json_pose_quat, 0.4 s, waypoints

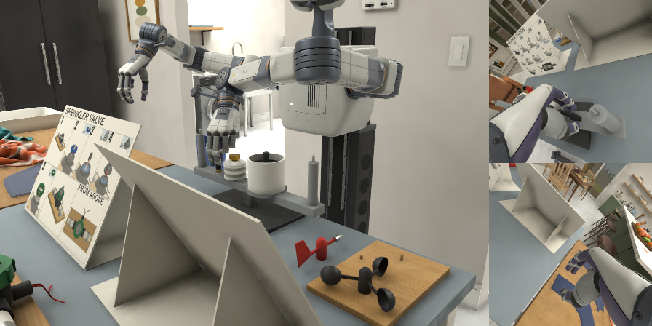R 520 -376 252, 0 0 -100, 98 17 0, 37, tips 15 21 124, 24 73 125, 7 73 125, -10 40 66, -22 39 59. L 482 -13 113, 1 -2 -100, -82 -58 0, 21, tips 15 -29 125, 24 -65 126, 6 -65 125, -10 -40 66, -21 -39 59. Camera 1124 820 417, -63 -72 -29, -74 67 -3
{"right": {"position": [0.520, -0.376, 0.252], "rotation": [0.001, 0.642, 0.766, -0.002], "gripper": 0.037, "thumb": [0.015, 0.021, 0.124], "index": [0.024, 0.073, 0.125], "middle": [0.007, 0.073, 0.125], "ring": [-0.010, 0.040, 0.066], "little": [-0.022, 0.039, 0.059]}, "left": {"position": [0.482, -0.013, 0.113], "rotation": [0.006, 0.888, -0.461, 0.007], "gripper": 0.021, "thumb": [0.015, -0.029, 0.125], "index": [0.024, -0.065, 0.126], "middle": [0.006, -0.065, 0.125], "ring": [-0.010, -0.040, 0.066], "little": [-0.021, -0.039, 0.059]}}

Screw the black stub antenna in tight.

{"right": {"position": [0.520, -0.375, 0.252], "rotation": [0.002, 0.642, 0.766, -0.001], "gripper": 0.038, "thumb": [0.014, 0.020, 0.124], "ring": [-0.010, 0.041, 0.066], "little": [-0.021, 0.039, 0.059]}, "left": {"position": [0.481, -0.012, 0.113], "rotation": [0.000, 0.920, -0.393, 0.003], "thumb": [0.015, -0.029, 0.124], "index": [0.023, -0.064, 0.125]}}
